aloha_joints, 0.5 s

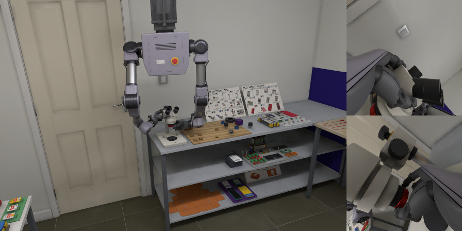R joints -9 0 64 86 -89 -28, 183 -12 910, -61 79 1, 78 61 -13, 29, tips 15 16 124, 23 75 126, 5 44 65, -12 41 57, -27 38 53. L joints -41 0 89 138 -63 -64, 170 22 1019, 26 -96 11, -94 -28 -18, 74, tips 15 -5 125, 25 -97 126, 5 -91 126, -12 -43 56, -28 -40 51. Torso joints 762. Base. Camera -1672 -3 1639, 94 -1 -33, -3 -100 -5
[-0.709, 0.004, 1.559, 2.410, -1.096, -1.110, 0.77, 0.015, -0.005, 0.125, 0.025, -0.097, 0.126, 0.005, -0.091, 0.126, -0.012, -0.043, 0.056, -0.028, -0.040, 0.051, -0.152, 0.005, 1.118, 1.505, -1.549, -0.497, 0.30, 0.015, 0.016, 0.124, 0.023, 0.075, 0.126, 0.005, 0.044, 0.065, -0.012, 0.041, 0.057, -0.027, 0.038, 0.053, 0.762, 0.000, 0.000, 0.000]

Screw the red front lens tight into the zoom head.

[-0.707, 0.005, 1.557, 2.411, -1.100, -1.115, 0.62, 0.018, -0.050, 0.116, 0.027, -0.085, 0.129, 0.003, -0.066, 0.122, -0.012, -0.042, 0.056, -0.027, -0.039, 0.051, 0.128, -0.082, 0.786, 1.185, -1.807, -0.602, 0.14, 0.016, 0.029, 0.122, 0.022, 0.062, 0.123, 0.005, 0.045, 0.063, -0.012, 0.043, 0.057, -0.027, 0.039, 0.052, 0.762, 0.000, 0.000, 0.000]
